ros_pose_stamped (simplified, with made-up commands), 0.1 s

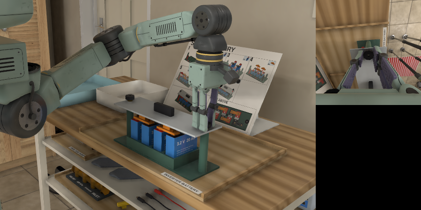R 585 -285 155, 0 0 -100, -100 9 0, 26. Base. Camera -85 -820 471, 65 69 -31, 73 -68 2
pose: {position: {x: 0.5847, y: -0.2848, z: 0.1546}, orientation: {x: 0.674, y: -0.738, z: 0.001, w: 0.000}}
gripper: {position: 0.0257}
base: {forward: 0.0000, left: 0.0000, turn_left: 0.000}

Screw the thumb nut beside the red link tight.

pose: {position: {x: 0.5836, y: -0.2846, z: 0.1537}, orientation: {x: 0.483, y: -0.875, z: 0.001, w: 0.001}}
gripper: {position: 0.0140}
base: {forward: -0.0001, left: 0.0002, turn_left: 0.000}
